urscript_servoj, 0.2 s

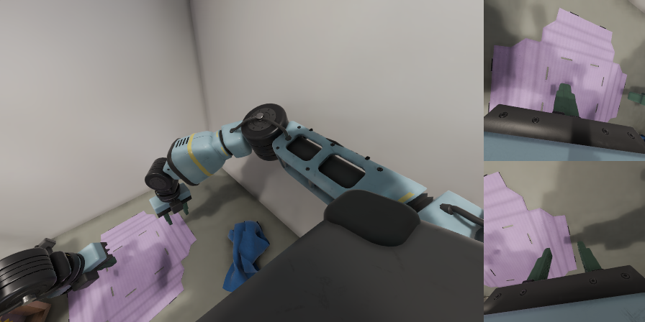R joints 113 6 -120 72 105 -60 52, 539 -24 56, 0 5 -100, 16 -99 -5, 50. L joints 115 44 -124 110 -117 41 -91, 503 186 50, 33 -23 -92, 11 -96 27, 0. Torso joints 457. Base. Camera 153 -46 582, 64 -41 -65, -55 -84 0
servoj([1.9781, 0.1113, -2.0983, 1.2544, 1.8280, -1.0508, 0.9027]) # right
rq_move(139) # right
servoj([2.0039, 0.7650, -2.1676, 1.9172, -2.0500, 0.7186, -1.5953]) # left
rq_move(255) # left
set_torso([0.457])
set_base([0.000, 0.000, 0.0000])

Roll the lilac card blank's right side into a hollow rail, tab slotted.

servoj([1.9518, 0.1016, -2.1065, 1.2338, 1.8189, -1.0362, 0.8982]) # right
servoj([1.9817, 0.7517, -2.1833, 1.8974, -2.0776, 0.6960, -1.5773]) # left
rq_move(254) # left
